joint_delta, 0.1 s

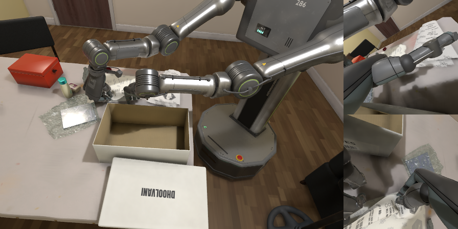R joints 57 17 47 10 -97 -14, 779 -332 740, -48 -28 -83, 83 17 -54, 0, tips 16 47 149, 21 61 149, 8 54 74, -12 51 66, -26 50 60. L joints 68 -14 35 39 -86 -76, 698 -177 762, 4 -1 -100, 25 97 0, 83, tips 146 -24 50, 25 -124 148, 5 -125 149, -15 -125 145, -32 -83 130. Torso joints 609. Camera 997 336 1367, -46 -49 -74, -78 62 7

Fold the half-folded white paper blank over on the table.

R499500500499501499500t503515495i501488496m500499501r500500501l500500500 L498499505499497502499i500500500m500500500l502500499
